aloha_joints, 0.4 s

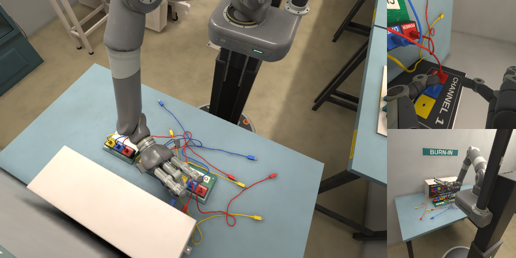R joints 29 68 9 96 -75 -79 30, 662 46 167, 42 86 -28, -2 32 95, 44, tips 0 -38 161, 30 122 159, 0 29 160, -30 122 160. Torso joints 969. Base. Camera 778 135 839, -44 -20 -87, -43 90 1
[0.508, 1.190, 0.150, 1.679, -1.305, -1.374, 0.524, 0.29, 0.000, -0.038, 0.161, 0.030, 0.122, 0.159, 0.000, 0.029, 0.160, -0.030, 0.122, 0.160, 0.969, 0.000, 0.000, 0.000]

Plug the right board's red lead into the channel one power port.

[0.503, 1.145, 0.132, 1.724, -1.304, -1.352, 0.507, 0.17, 0.000, -0.008, 0.141, 0.030, 0.126, 0.156, 0.000, 0.030, 0.160, -0.030, 0.126, 0.155, 0.970, 0.000, 0.000, 0.000]
